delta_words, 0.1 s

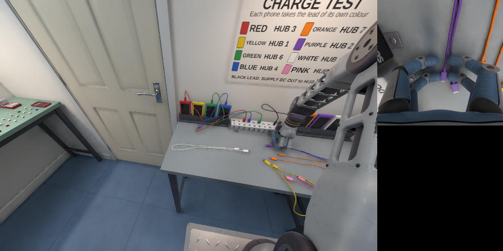R 509 567 461, -1 100 -5, -26 -5 -96, 16, tips 18 -10 130, 18 22 129, -18 20 130, -18 -6 131. Base. Head 9 42. Camera 1415, 0 67 74, 100 0 0

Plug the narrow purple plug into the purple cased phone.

R down 4 tipaway 0 close 1t500503500i500500501m500499501r500498500 B500500500 E500500
